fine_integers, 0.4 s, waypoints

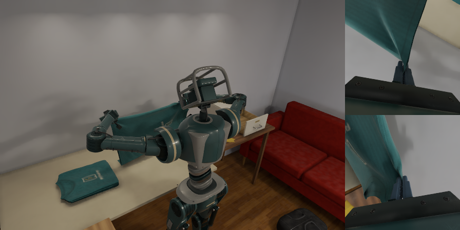R 625 -313 1160, 86 9 -51, 51 -1 86, 4. L 620 297 1181, 85 -15 -50, 0 96 -29, 2. Base. Camera -744 755 1944, 72 -52 -46, -57 -82 5
62520,-31274,116005,15804,16465,9987,387,61962,29707,118105,-1719,20983,-3133,243,0,0,0

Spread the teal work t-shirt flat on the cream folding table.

55653,-31264,110301,16989,17537,8911,14,54799,29711,112206,-1826,22545,-3340,0,-6,3,0
